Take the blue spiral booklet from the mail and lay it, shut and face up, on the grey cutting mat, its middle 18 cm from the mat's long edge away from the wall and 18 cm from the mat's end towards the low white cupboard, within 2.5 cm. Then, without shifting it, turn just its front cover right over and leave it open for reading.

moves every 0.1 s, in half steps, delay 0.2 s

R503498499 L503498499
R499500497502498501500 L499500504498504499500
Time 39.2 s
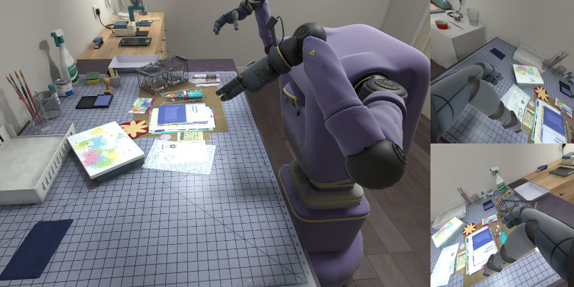C536 R514575563471559424418525551083t517489604i526592607m507592607e580608609 L514568417457560567564468569083t517511604i526408607m507408607e573572343

R494504492503496503500 L494504511496508501500
R484512484504492506500 L486510527491518501500
R473522475507486509500 L476518543485530499500
R461532467514480514500 L465528558477540498500
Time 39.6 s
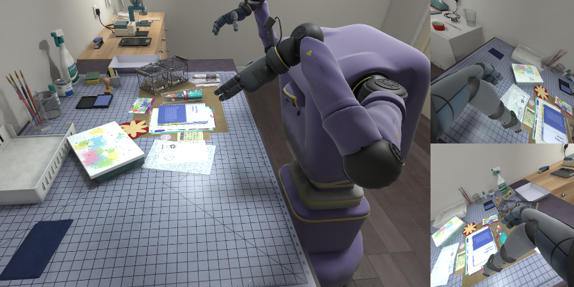C536 R513576562472559425416523549083t517489604i526592607m507592607e580608609 L513569418460562568568470567083t517511604i526408607m507408607e572573344

R453540460519474519500 L456540571472548501500
R450546457522466523500 L453550579470554502500
R450550455523460525500 L454558581469556504500
R451550457526458528500 L459560579468556508500e446514557
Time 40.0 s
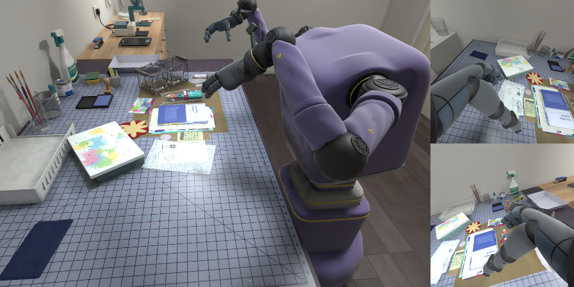C536 R504585554478565427407508536083t517489604i526592607m507592607e578610607 L505577432482575564586480547083t517511604i526408607m507408607e561575351

R457548459527458531500 L465562575467552509500e453510555
R462546463527456531500 L470560566469548510500
R463546466528456529500 L476560562471546511500
R467544467528456529500 L478558556473544511500
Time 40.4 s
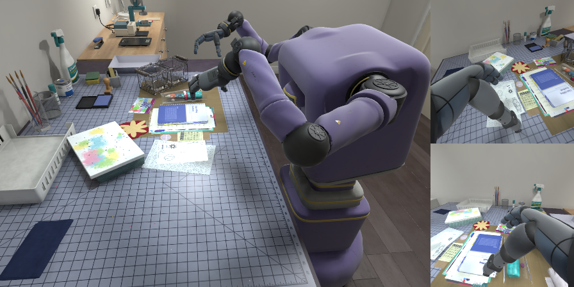C536 R494597545485575436401483503083t517489604i526592607m507592607e574615603 L496592448502589546599491512083t517511604i526408607m507408607e549578364

R470544470527456531500 L482556551474542512500
R474542472527456531500 L483556547474540512500
R478540473528456529500 L487554544474538512500
R479540476528456529500 L488550540476536513500
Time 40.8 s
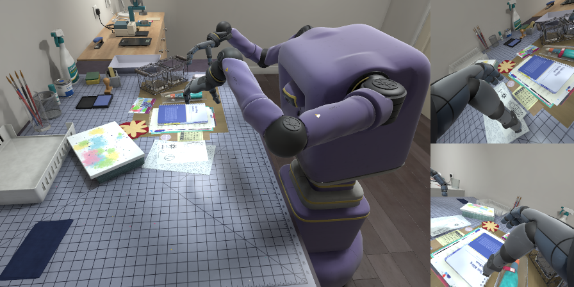C536 R486608539487584448412466466083t517489604i526592607m507592607e568618598 L491605460507597525598498481083t517511604i526408607m507408607e541581375

R478540477527456531500 L489548536478536515500
R480540478529456532500 L490546535476536515500
R483538477530456530500 L491544533476534513500e485502541
R484538479528456529500 L491542531478534514500e489502538
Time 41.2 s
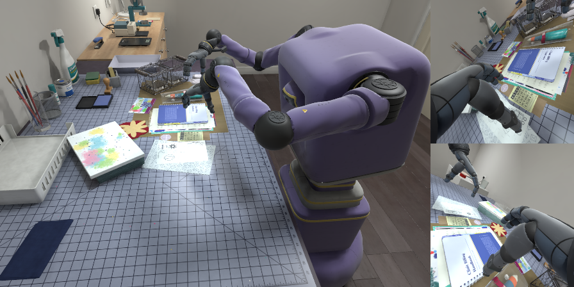C536 R481617534483591461437460433083t517489604i526592607m507592607e562620593 L487617468501600505589501454083t517511604i526408607m507408607e537583385

R486538480528456529500 L493540527478532514500
R487538483527456531500 L493538527478532515500
R487538483527456531500 L493538525479532516500
R487534483526460528500 L494534523481530512500
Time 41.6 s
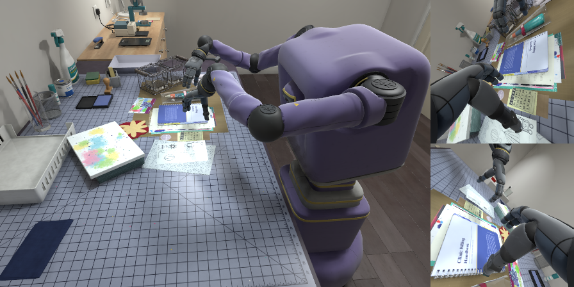C536 R477627530473593474472467410083t517489604i526592607m507592607e555621587 L484626474491599488575499433083t517511604i526408607m507408607e535584393

R490528486524466523500 L495528520483524511500
R494522492517474517500 L499520515488518509500
R498512495511482512500 L501512509492512506500
R499506496506492506500 L501504503497506503500
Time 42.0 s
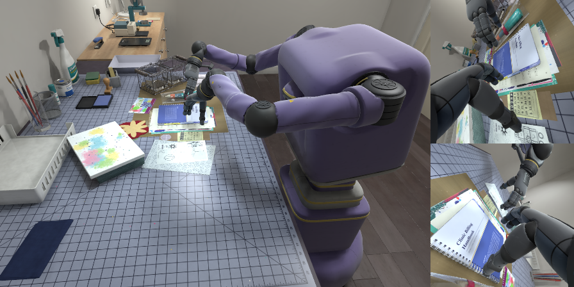C536 R474634527462591482505482402083t517489604i526592607m507592607e551620583 L482634479478595477560494420083t517511604i526408607m507408607e533586401

R501500496503498503500 L502498501499502502500
hold
hold
hold
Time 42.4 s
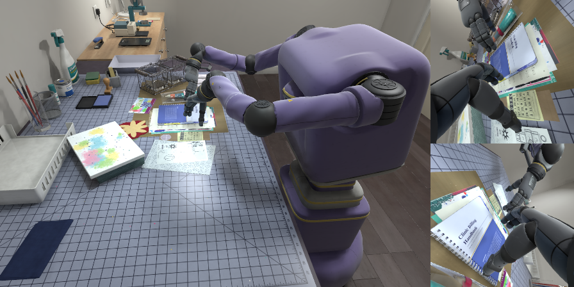C536 R473636527459590483511486402083t517489604i526592607m507592607e549620582 L482635480475594475556493418083t517511604i526408607m507408607e533586402

hold
R503496499
R505494498 L505496498
hold
L503494497
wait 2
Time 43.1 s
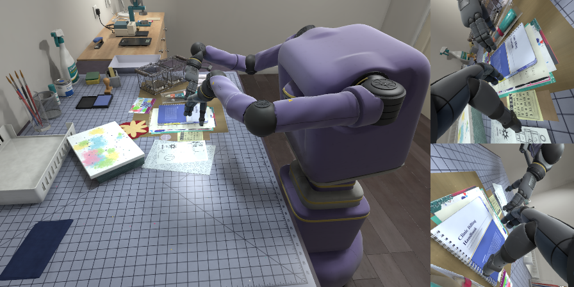C536 R474636527459590483511486402083t517489604i526592607m507592607e550620582 L482635480475594475557493418083t517511604i526408607m507408607e533586402

hold
R501496498e495484509
Re495472520
R502494501e496468522 L503498499
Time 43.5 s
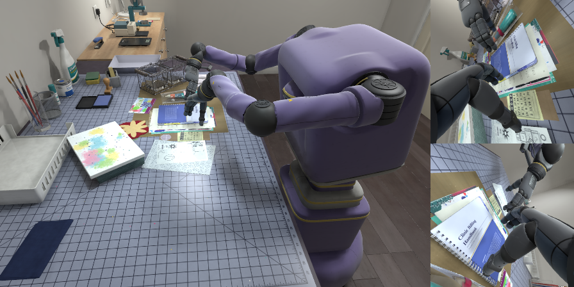C536 R474636526459590483511486402083t517489604i526592607m507592607e550620582 L482635480475594475557493418083t517511604i526408607m507408607e533586402

Re497468520
Re495468520
Re495472515
hold
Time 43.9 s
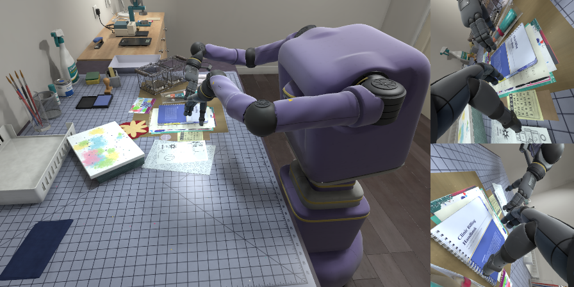C536 R473635527459590483511486402083t517489604i526592607m507592607e550614587 L482635480475594475557493418083t517511604i526408607m507408607e533586402

hold
hold
R501498498 L501498498
R498504499 L496502499
R494512498 L492508499
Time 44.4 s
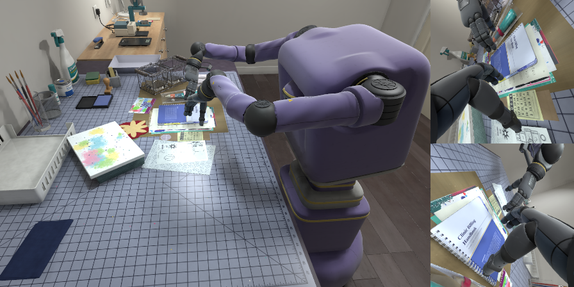C536 R473635527459590483511486402083t517489604i526592607m507592607e549610590 L482635480475594475557493418083t517511604i526408607m507408607e533586402

R487524500 L483514500500502500500
R481534500500498500500 L476522502
R484538498 L478528501
R490538499 L487534500
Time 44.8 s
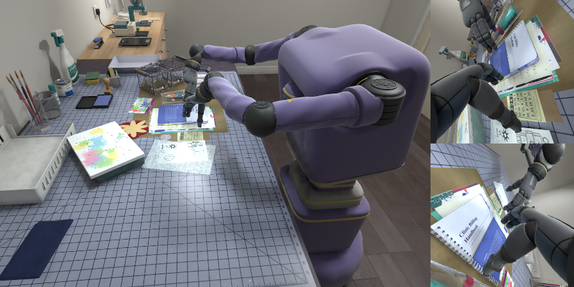C536 R472639527459590483511486402083t517489604i526592607m507592607e549611588 L480637480475594475556493417083t517511604i526408607m507408607e533587403

R496538499500500500500 L496534501e502516511
R501534498 L500532500
R503520492 L501520503
R504508489 L502508507
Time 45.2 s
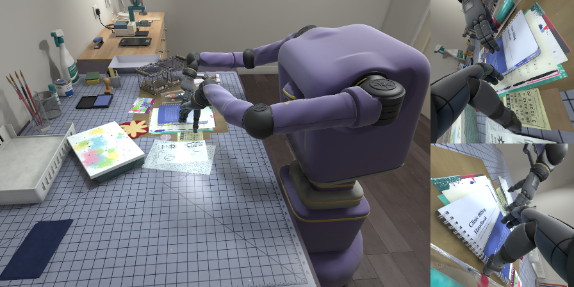C536 R469648527460590482512486402083t517489604i526592607m507592607e548615584 L476645481475594475556493417083t517511604i526408607m507408607e533591406

R504500489 L502500511
R504498489 L503498510
L502498505
Rt501504501
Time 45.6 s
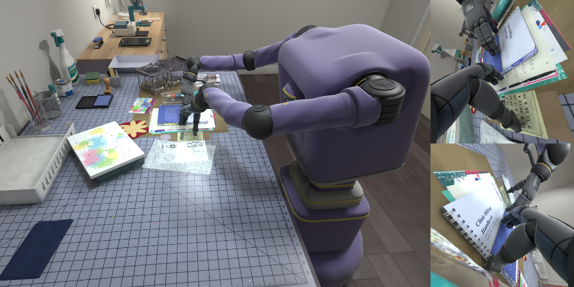C536 R469651525460590482512486402083t516487604i526592607m507592607e548616583 L476648482475594475556493417083t517511604i526409607m507409607e533593408

Rt501505502 Li500497500
Rt501506502 Li500496499
Rt501507502
Rt501507503
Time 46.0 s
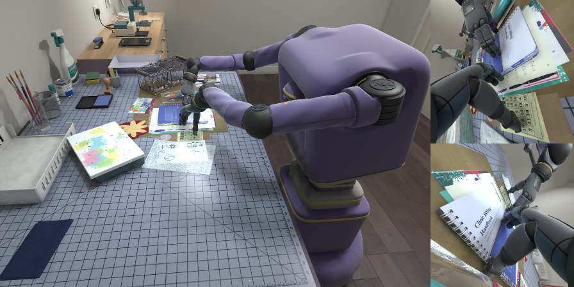C536 R469651525460590483512486402083t516485603i526592607m507592607e548616583 L476648483475594475556493417083t517511604i526410607m507410607e533593409

R501492496496502499500t502508503 Li500495499
R501484496492502499500 Li500494499
R503472499487500500500t501509503
R504460501482500498500 Li500493498
R503448499473500497500t500509503
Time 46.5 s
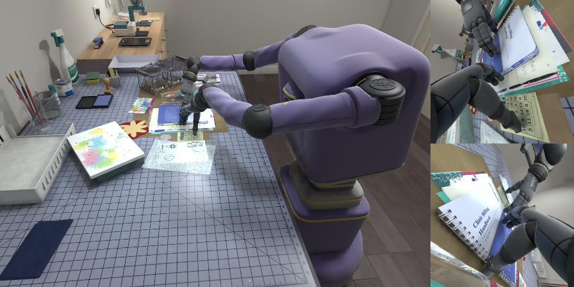C536 R469650525460589480511483402083t518486603i526592607m507592607e548616583 L476648482475594475556493418083t517511604i526410607m507410607e533593409

R503440497469500498500 Li500493498
R504434495465498498500t500508503 Li500493498
R503432492463498497500e497500497
R504434489463500496500 Li500493498
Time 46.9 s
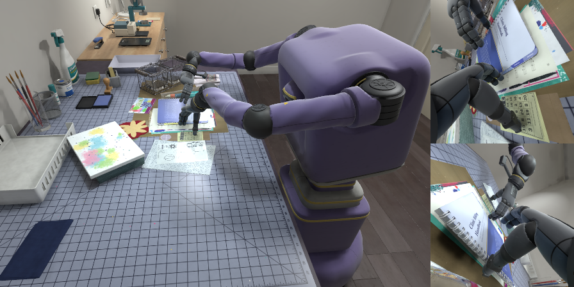C536 R469639525462585463510464407083t517488604i526592607m507592607e549616584 L476648482475594475556493418083t517511604i526410607m507410607e533593409

R505436485463500496500 Li500492498
R505440480461498497500t502507502
R505446479461498497500t503506502
R506452477463498496500 L503496503
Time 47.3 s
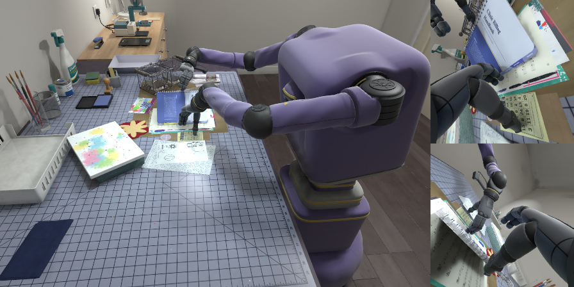C536 R469625523464573442509441420083t515490604i526592607m507592607e549617584 L476648482475594475556493418083t517511604i526409607m507409607e533593409

R506458477465500496500t504504501 Li500491498
R504462478469500498500t502501500 Li500493498
R505466479471500498500t501498500 Li500495498
R505472479473500499500t500497499
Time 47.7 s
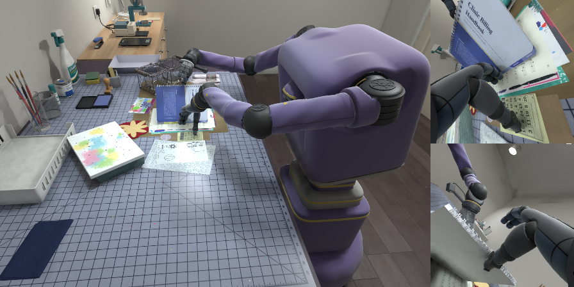C536 R469616518466557425506422438081t518495606i526592607m507592607e549621580 L476648483475594475556493417083t517511604i526406606m507406606e533593409

R505478480477500498500t500497499 Li500497499
R504488482484500498500t499498499 Li500498499
R503494486490500499500t499498499
R503496492494500500500
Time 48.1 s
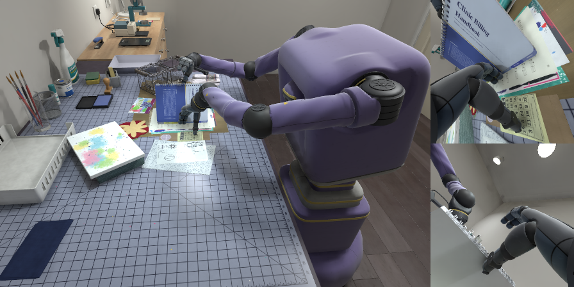C536 R470611514467543416505412453083t518491605i526592607m507592607e549626576 L476648483475594475556493417083t517511604i526405606m507405606e533593409

Li500499500
Li500502501
hold
Rt500509502i500495500m500495500
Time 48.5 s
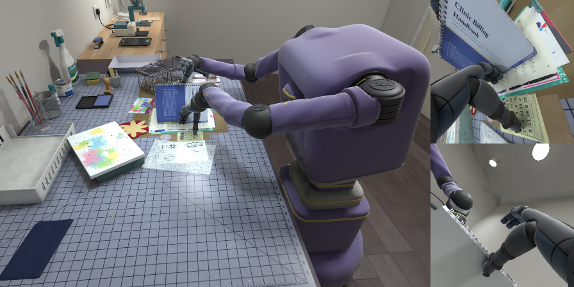C536 R470610513467540414505410457083t517489604i526592607m507592607e550628574 L476648483475594475556493417083t517511604i526406606m507406606e533593409

R503500499502500501500 Li500501500
R503502499504500501500i500495500m500495500
R503504499506500500500i500495500m500495500
R503506499508500501500i500495500m500495500
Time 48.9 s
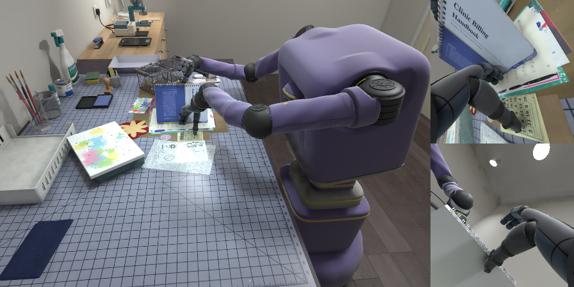C536 R470611513467540415505410456077t517495605i526588607m507588607e550628574 L476648483475594475556493417083t517511604i526408607m507408607e533593409

R503508497512500502500t500501500i500495500m500495500e495486509
R503508497515500501500t500495499i500495500m500495500
R503508499515500501500i500495500m500495500
R503510499515500501500i500495500m500495500
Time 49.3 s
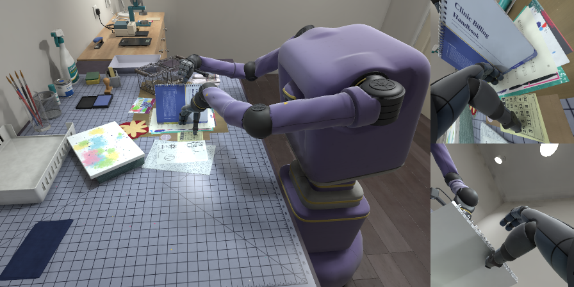C536 R470613513467546418506414449068t517498606i526582607m507582607e550626575 L476648483475594475556493417083t517511604i526408607m507408607e533593409

R503510499516500502500i500495500m500495500
R503510499516500502500i500495500m500495500
R503508499516500502500i500495500m500495500
R503508499516500502500i500495500m500495500
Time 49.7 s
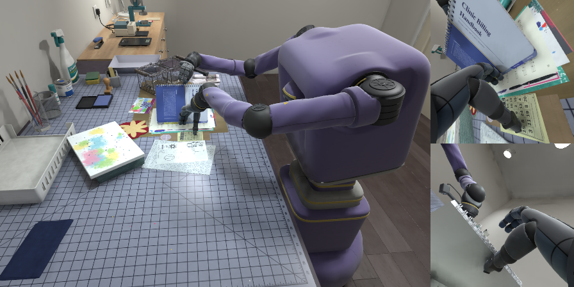C536 R470616513467555424506420440069t517492605i526576607m507576607e549624578 L476648483475594475556493417083t517511604i526408607m507408607e533593409

R503510499516500503500i500495500m500495500
R502508501514500503500i500495500m500495500
R502506501512500502500i500495500m500495500
R502506501510500501500i500495500m500495500 Li500499500
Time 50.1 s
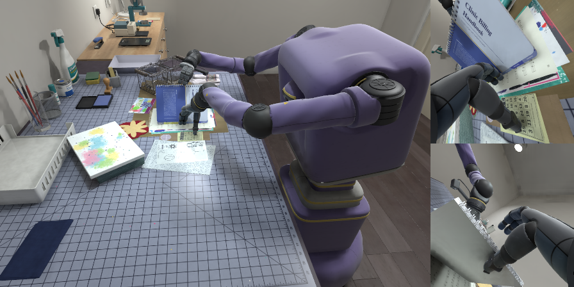C536 R470619514466563430508428431063t517492605i526571607m507571607e549621579 L476648483475594475556493417083t517511604i526408607m507408607e533593409

R502504501506500500500i500495500m500495500
R503504503504500499500i500495500m500495500
R503504503i500495500m500495500
R501502503i500495500m500495500
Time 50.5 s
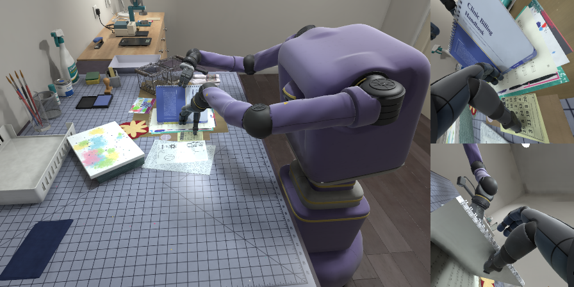C536 R470621515465567434508433427057t517492605i526565607m507565607e548620580 L476648483475594475556493417083t517511604i526408607m507408607e533593409

R501500503i500495500m500495500
R501500503i500495500m500495500
R503502503i500495500m500495500
Ri500495500m500495500
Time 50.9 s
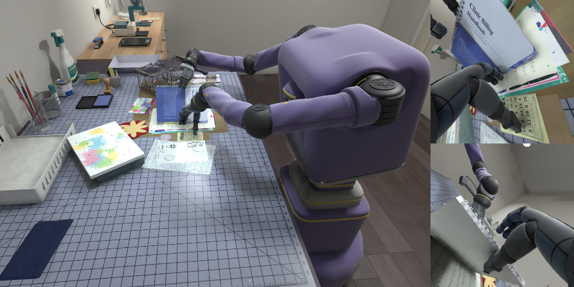C536 R470622516465568435508433426051t517492605i526559607m507559607e548620581 L476648483475594475556493417083t517511604i526408607m507408607e533593409

R502500501i500495500m500495500
R502500501i500495500m500495500
R502498501i500495500m500495500
Ri500495500m500495500 L503498497
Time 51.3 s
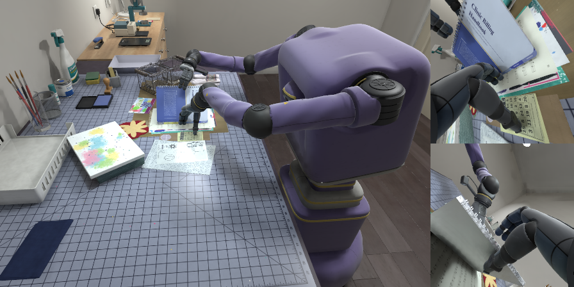C536 R470623516465568435508433426045t517492605i526553607m507553607e549620581 L476648483475594475556493417083t517511604i526408607m507408607e533593409

Ri500495500m500495500 L503500497
Rt500502501 L501502496
Rt500509502i500497498m500499499 L502502494
Rt500519503i500493495m500497498
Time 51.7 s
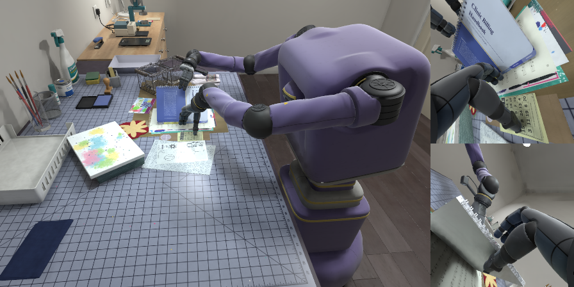C536 R470623517465568435508433426039t517492605i526547607m507547607e549620581 L476648483475594476556493417083t517511604i526408607m507408607e533593409

Rt500528502i500487492m500494496 L502502494
Rt501525500i500487492 L502504494i500501500
R503488499t501518498i500490494m500497498
R502478501t501513497i500491496m500498501
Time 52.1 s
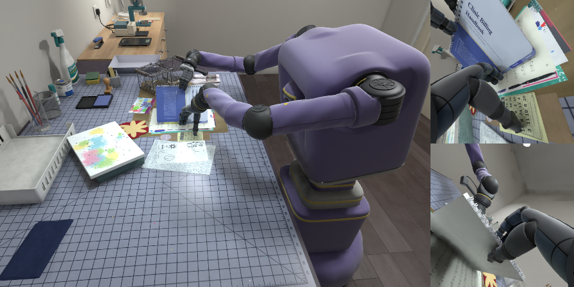C536 R470623517465568435508433426013t517512608i526540603m507540603e549620581 L476648483475594476555494417083t517511604i526407606m507407606e534593408

R503468503t501522491i500487495m500493500
R504464501 L502500494
R503464499i500488494 L503492486
R503468497i500488493 L504478476i500502501
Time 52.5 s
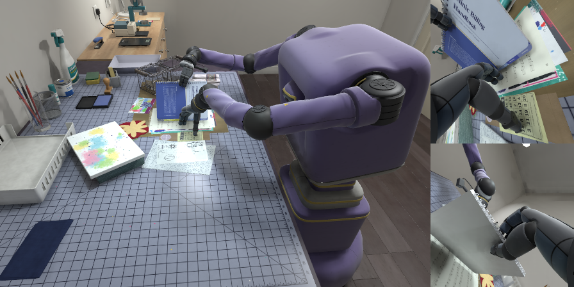C536 R470619517465568435508433426002t517519606i526536603m507536603e548619581 L476648482475594476555494417083t517511604i526407606m507407606e534593408

R505474491e493488502 L506458464
R505478487i500488492m500495497e492490499 L508444452i500501500
R503480486 L507442450i500499500
R504484489 L505450457
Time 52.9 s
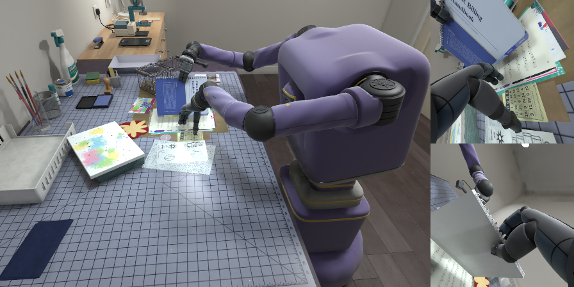C536 R470613516465568435508433426002t517518605i526535604m507535604e547617582 L476642477475594476556493417083t517511604i526408607m507408607e534591403

R505488493 L504464470
R504490495 L505476480
L505486491
hold
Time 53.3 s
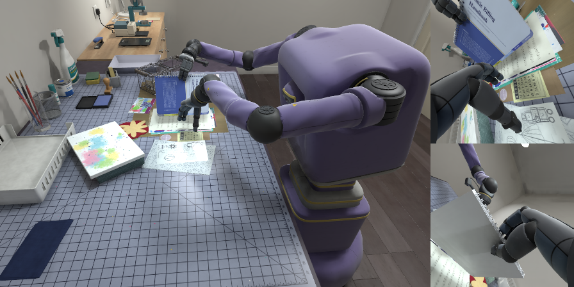C536 R470611514465568435508433426001t517518605i526535604m507535604e546616582 L477634469475594476556493417083t517511604i526408607m507408607e534586394

Rt502522494i500487491m500494496 L503498499
hold
hold
hold
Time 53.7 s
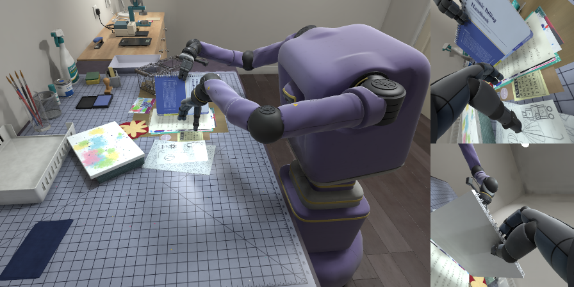C536 R470611514465568435508433426001t517518605i526535604m507535604e546615582 L477633468475594475556493417083t517511604i526408607m507408607e535585393

R506496489 L506498489
R509496475 L509498475e505496479
R516496455 L516498455e510494459
R523496436498500499500t501522494i500487490m500494496 L523498436
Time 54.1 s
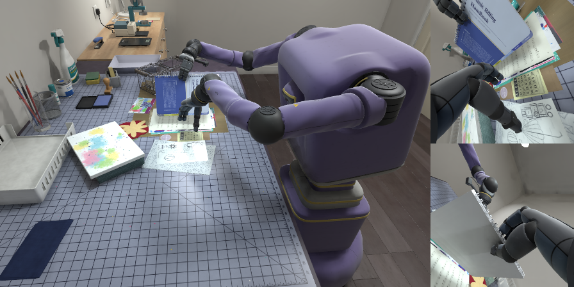C536 R470611513465567435508433426001t517518605i526535603m507535603e546616582 L478633467475594475556493417083t517511604i526408607m507408607e535585392

R528496416496500501500 L529500417
R532496403e487512470 L532500405
R534496399497498501500e484508467 L534500399500502500500
R534494399 L535500400
